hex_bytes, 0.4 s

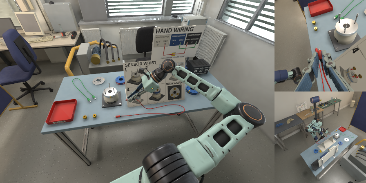R -37 524 477, -70 71 -9, -13 0 99, 11. Base. Camera 667, 0 70 71, 100 0 0

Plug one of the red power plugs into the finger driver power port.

800800800800800800FFF7C9701800
